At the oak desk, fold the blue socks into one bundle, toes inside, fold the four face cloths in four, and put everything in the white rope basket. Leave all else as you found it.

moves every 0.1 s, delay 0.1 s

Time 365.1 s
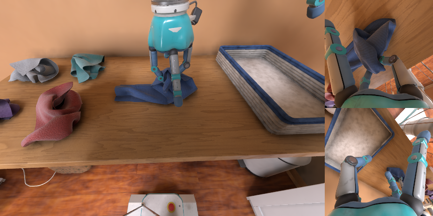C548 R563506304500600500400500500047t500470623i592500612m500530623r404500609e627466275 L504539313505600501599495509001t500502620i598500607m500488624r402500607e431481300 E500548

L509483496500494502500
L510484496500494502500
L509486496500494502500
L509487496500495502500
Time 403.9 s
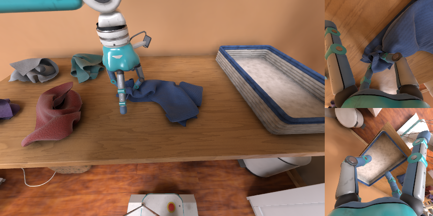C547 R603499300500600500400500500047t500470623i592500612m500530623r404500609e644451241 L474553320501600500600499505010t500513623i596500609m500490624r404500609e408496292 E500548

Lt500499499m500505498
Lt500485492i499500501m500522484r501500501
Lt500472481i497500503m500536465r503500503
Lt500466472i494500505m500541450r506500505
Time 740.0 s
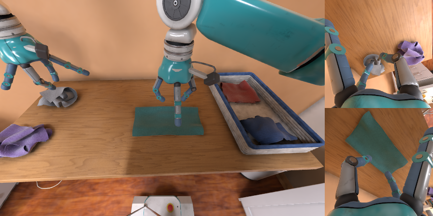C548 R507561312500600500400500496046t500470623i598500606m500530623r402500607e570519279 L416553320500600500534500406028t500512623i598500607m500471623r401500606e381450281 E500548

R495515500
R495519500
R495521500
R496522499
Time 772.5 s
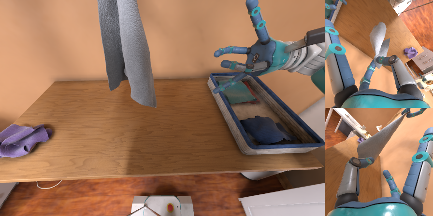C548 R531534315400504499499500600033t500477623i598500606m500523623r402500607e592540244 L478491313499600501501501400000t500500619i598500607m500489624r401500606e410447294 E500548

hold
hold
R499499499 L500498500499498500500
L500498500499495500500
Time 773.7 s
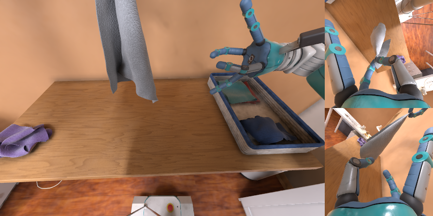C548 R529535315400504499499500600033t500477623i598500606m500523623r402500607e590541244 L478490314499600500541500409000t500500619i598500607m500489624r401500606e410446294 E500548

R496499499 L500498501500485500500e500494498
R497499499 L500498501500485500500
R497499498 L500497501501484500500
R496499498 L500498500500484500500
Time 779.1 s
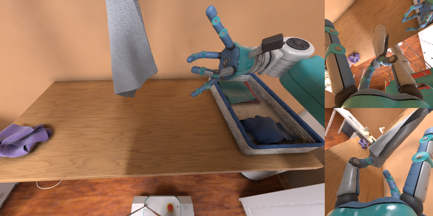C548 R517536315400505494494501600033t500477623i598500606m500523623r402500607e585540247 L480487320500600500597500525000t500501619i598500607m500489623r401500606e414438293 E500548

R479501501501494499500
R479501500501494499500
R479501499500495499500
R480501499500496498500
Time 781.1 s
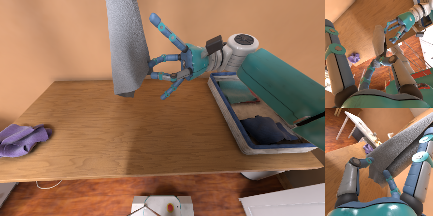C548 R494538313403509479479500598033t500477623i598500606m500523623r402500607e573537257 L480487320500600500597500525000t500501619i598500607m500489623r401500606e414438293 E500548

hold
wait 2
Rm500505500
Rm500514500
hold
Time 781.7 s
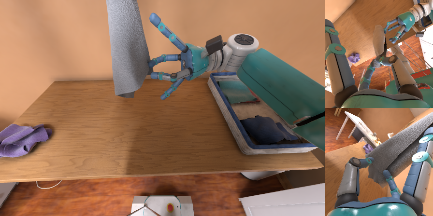C548 R494538313403509479479500598035t500477623i598500606m500525623r402500607e573537257 L480487320500600500597500525000t500501619i598500607m500489623r401500606e414438293 E500548

Rm500514500
Rm500510500
hold
hold
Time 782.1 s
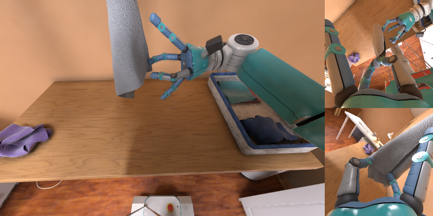C548 R494538313403509479479500598050t500477623i598500606m500540623r402500607e573537257 L480487320500600500597500525000t500501619i598500607m500489623r401500606e414438293 E500548

hold
hold
hold
hold
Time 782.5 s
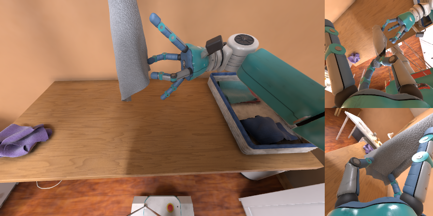C548 R494538313403509479479500598052t500477623i598500606m500542623r402500607e573537257 L480487320500600500597500525000t500501619i598500607m500489623r401500606e414438293 E500548

hold
hold
hold
hold
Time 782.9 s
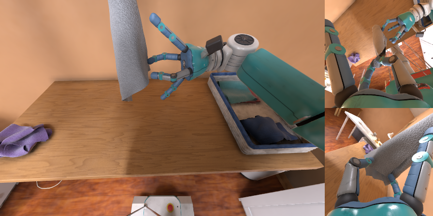C548 R494538313403509479479500598052t500477623i598500606m500542623r402500607e573537257 L480487320500600500597500525000t500501619i598500607m500489623r401500606e414438293 E500548

hold
hold
hold
hold
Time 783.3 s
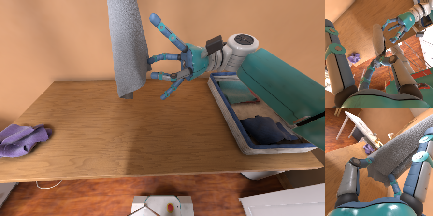C548 R494538313403509479479500598052t500477623i598500606m500542623r402500607e573537257 L480487320500600500597500525000t500501619i598500607m500489623r401500606e414438293 E500548

hold
hold
hold
hold
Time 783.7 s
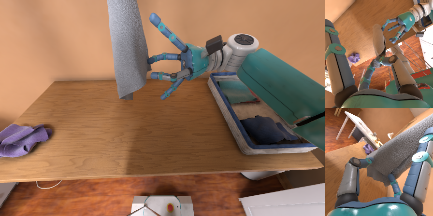C548 R494538313403509479479500598052t500477623i598500606m500542623r402500607e573537257 L480487320500600500597500525000t500501619i598500607m500489623r401500606e414438293 E500548

hold
hold
hold
hold
hold
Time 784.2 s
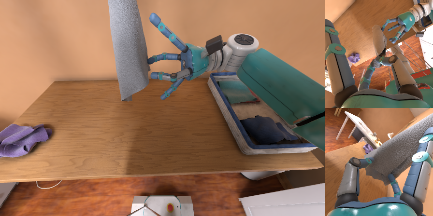C548 R494538313403509479479500598052t500477623i598500606m500542623r402500607e573537257 L480487320500600500597500525000t500501619i598500607m500489623r401500606e414438293 E500548

R503498500
R506498501
R511499502
R515499503
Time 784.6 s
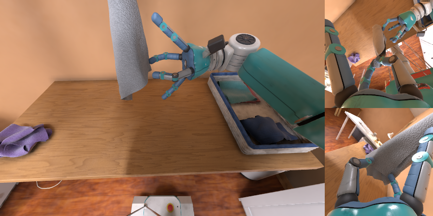C548 R495538313403509479479500598052t500477623i598500606m500542623r402500607e573537257 L480487320500600500597500525000t500501619i598500607m500489623r401500606e414438293 E500548

R517498503
R517498503
R513499502
R508499501
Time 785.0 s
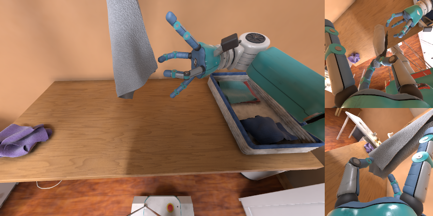C548 R502538315403509480479500598052t500477623i598500606m500542623r402500607e577536258 L480487320500600500597500525000t500501619i598500607m500489623r401500606e414438293 E500548

R504499500
hold
hold
hold
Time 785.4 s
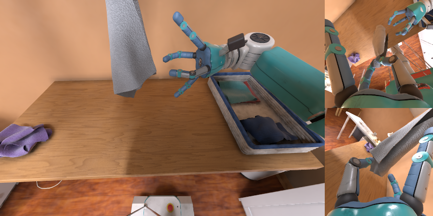C548 R504538316403509479479500598052t500477623i598500606m500542623r402500606e578536258 L480487320500600500597500525000t500501619i598500607m500489623r401500606e414438293 E500548

hold
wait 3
R500498499
hold
hold
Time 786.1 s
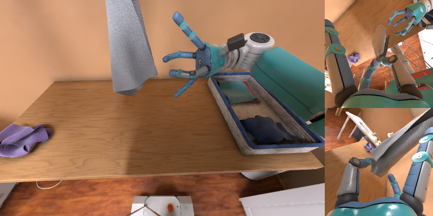C548 R504538316403509479479500598052t500477623i598500606m500542623r402500606e578536258 L480487320500600500597500525000t500501619i598500607m500489623r401500606e414438293 E500548

hold
hold
hold
hold
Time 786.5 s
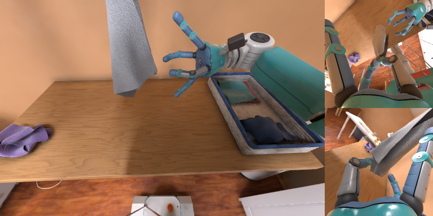C548 R504538316403509479479500598052t500477623i598500606m500542623r402500606e578536258 L480487320500600500597500525000t500501619i598500607m500489623r401500606e414438293 E500548

hold
hold
hold
hold
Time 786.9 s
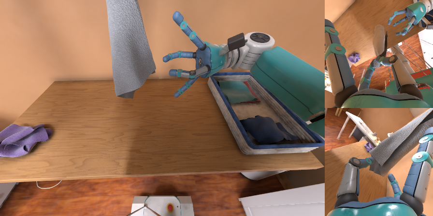C548 R504538316403509479479500598052t500477623i598500606m500542623r402500606e578536258 L480487320500600500597500525000t500501619i598500607m500489623r401500606e414438293 E500548

hold
hold
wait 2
Rm500499500
Rm500486500
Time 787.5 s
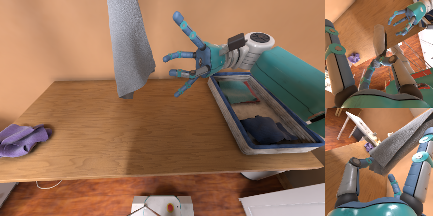C548 R504538316403509479479500598052t500477623i598500606m500542623r402500606e578536258 L480487320500600500597500525000t500501619i598500607m500489623r401500606e414438293 E500548

hold
hold
hold
hold
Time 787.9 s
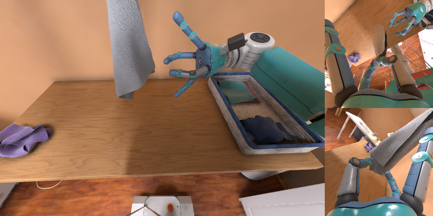C548 R504538316403509479479500598039t500477623i598500606m500529623r402500606e578536258 L480487320500600500597500525000t500501619i598500607m500489623r401500606e414438293 E500548

hold
hold
hold
hold
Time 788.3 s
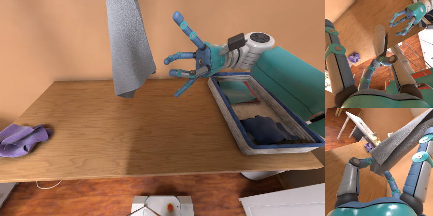C548 R504538316403509479479500598038t500477623i598500606m500529623r402500606e578536258 L480487320500600500597500525000t500501619i598500607m500489623r401500606e414438293 E500548

hold
hold
hold
hold
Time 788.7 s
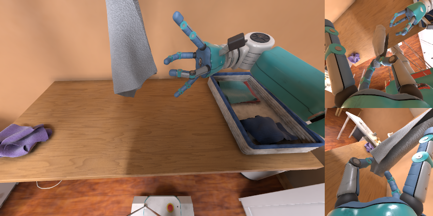C548 R504538316403509479479500598038t500477623i598500606m500529623r402500606e578536258 L480487320500600500597500525000t500501619i598500607m500489623r401500606e414438293 E500548

R498499500500501500500
R495500502500502500500
R491501503500504500500
R488501504500505500500
R487501502500505500500
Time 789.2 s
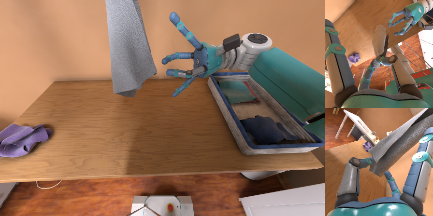C548 R502539317402509483483500598038t500477623i598500606m500529623r402500606e577536257 L480487320500600500597500525000t500501619i598500607m500489623r401500606e414438293 E500548

R487500500500504500500
R486499499
R486499498500502500500
R489499497
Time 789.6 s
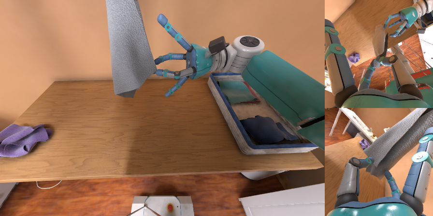C548 R495539318401509488488500599038t500477623i598500606m500528623r402500606e573537256 L480487320500600500597500525000t500501619i598500607m500489623r401500606e414438293 E500548

R493499497
hold
hold
hold
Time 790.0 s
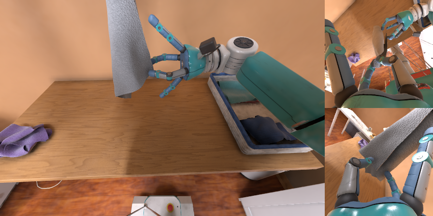C548 R493540317401509489489501599038t500477623i598500606m500528623r402500606e572538256 L480487320500600500597500525000t500501619i598500607m500489623r401500606e414438293 E500548

hold
hold
hold
hold
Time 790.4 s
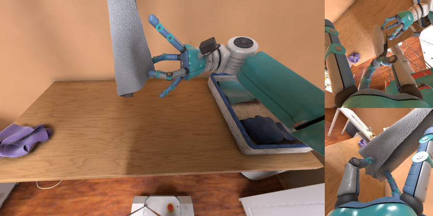C548 R493540317401509489489501599038t500477623i598500606m500528623r402500606e572538256 L480487320500600500597500525000t500501619i598500607m500489623r401500606e414438293 E500548

hold
hold
hold
hold
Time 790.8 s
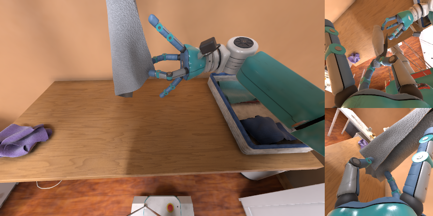C548 R493540317401509489489501599038t500477623i598500606m500528623r402500606e572538256 L480487320500600500597500525000t500501619i598500607m500489623r401500606e414438293 E500548

hold
hold
Rt500515500m500491502
Rt500520497m500488500
Rt500521495m500487499
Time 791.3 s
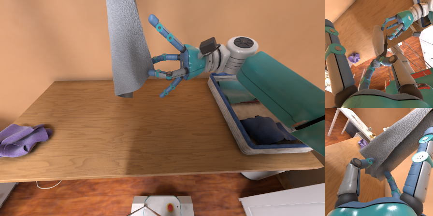C548 R493540317401509489489501599023t500487623i598500606m500524625r402500606e572538256 L480487320500600500597500525000t500501619i598500607m500489623r401500606e414438293 E500548

Rt500515494m500484495
Rt500508496m500484494
Rm500485494
Rm500487494
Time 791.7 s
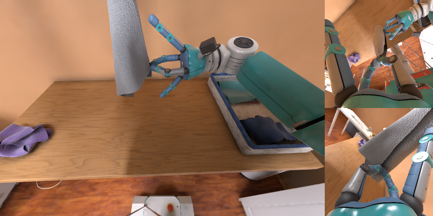C548 R493540317401509489489501599000t500501618i598500606m500510621r402500606e572538256 L480487320500600500597500525000t500501619i598500607m500489623r401500606e414438293 E500548

Rm500488495
hold
hold
hold
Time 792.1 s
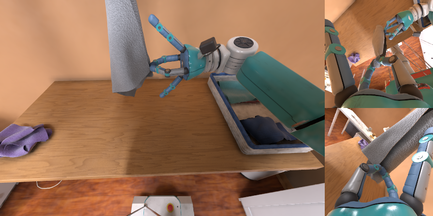C548 R493540317401509489489501599000t500499619i598500606m500508622r402500606e572538256 L480487320500600500597500525000t500501619i598500607m500489623r401500606e414438293 E500548

hold
hold
hold
hold
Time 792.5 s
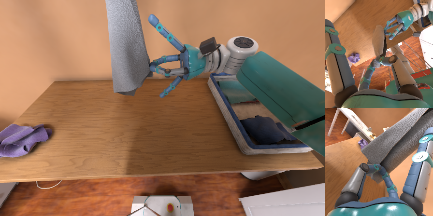C548 R493540317401509489489501599000t500499620i598500606m500507622r402500606e572538256 L480487320500600500597500525000t500501619i598500607m500489623r401500606e414438293 E500548

hold
hold
hold
hold
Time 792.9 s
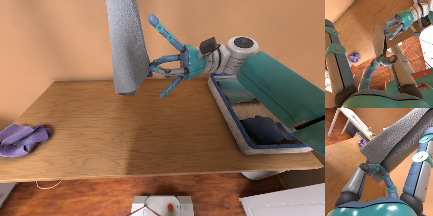C548 R493540317401509489489501599000t500499620i598500606m500507622r402500606e572538256 L480487320500600500597500525000t500501619i598500607m500489623r401500606e414438293 E500548

hold
hold
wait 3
Rt500491503m500509501
Rt500491504m500509500
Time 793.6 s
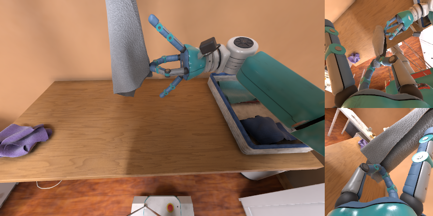C548 R493540317401509489489501599000t500499620i598500606m500508622r402500606e572538256 L480487320500600500597500525000t500501619i598500607m500489623r401500606e414438293 E500548

hold
Rm500511501
Rm500513501
Rm500513501
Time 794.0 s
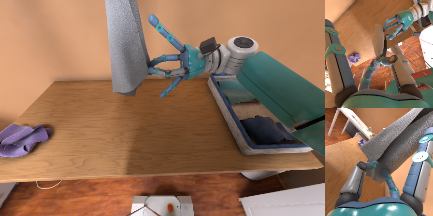C548 R493540317401509489489501599015t500490623i598500606m500518622r402500606e572538256 L480487320500600500597500525000t500501619i598500607m500489623r401500606e414438293 E500548

Rm500510501
hold
hold
hold
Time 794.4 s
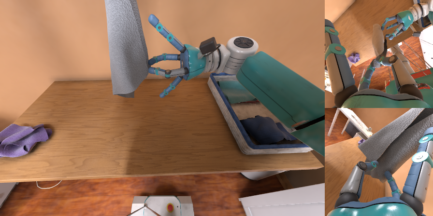C548 R493540317401509489489501599026t500490624i598500606m500529623r402500606e572538256 L480487320500600500597500525000t500501619i598500607m500489623r401500606e414438293 E500548

hold
hold
hold
hold
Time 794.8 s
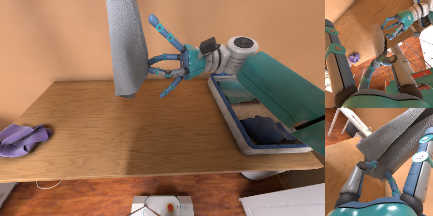C548 R493540317401509489489501599027t500490624i598500606m500530623r402500606e572538256 L480487320500600500597500525000t500501619i598500607m500489623r401500606e414438293 E500548

R504498499500498500500
R509498498500495500500
R511498498500494500500
R511499499500494500500
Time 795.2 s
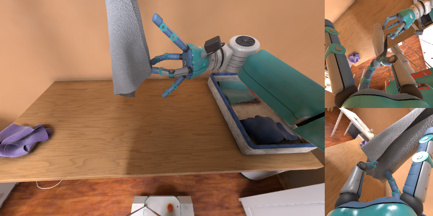C548 R495539317402509485485501599027t500490624i598500606m500530623r402500606e573537257 L480487320500600500597500525000t500501619i598500607m500489623r401500606e414438293 E500548

R511498499500493500500
R510497498500494500500
R507498499
R502499499500499500500
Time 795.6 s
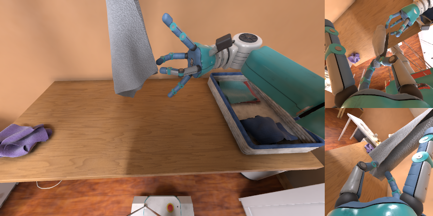C548 R500539316403509476476501597027t500490624i598500606m500530623r402500606e575535260 L480487320500600500597500525000t500501619i598500607m500489623r401500606e414438293 E500548

hold
hold
R500498499
hold
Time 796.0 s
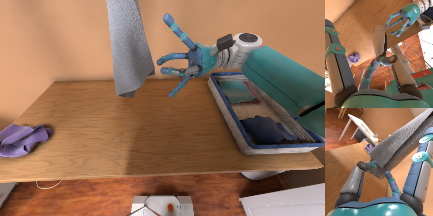C548 R500539316403509476476501597027t500490624i598500606m500530623r402500606e575534261 L480487320500600500597500525000t500501619i598500607m500489623r401500606e414438293 E500548

hold
hold
hold
hold
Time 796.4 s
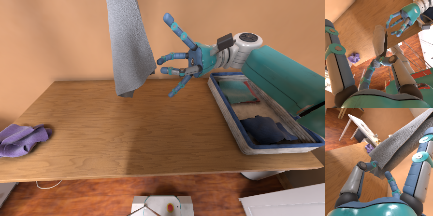C548 R500539316403509476476501597027t500490624i598500606m500530623r402500606e575534261 L480487320500600500597500525000t500501619i598500607m500489623r401500606e414438293 E500548

hold
hold
hold
hold
hold
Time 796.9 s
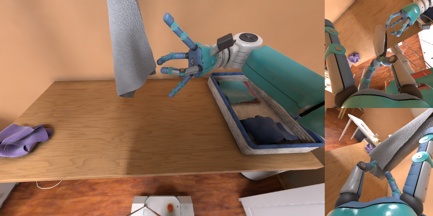C548 R500539316403509476476501597027t500490624i598500606m500530623r402500606e575534261 L480487320500600500597500525000t500501619i598500607m500489623r401500606e414438293 E500548

hold
hold
hold
hold
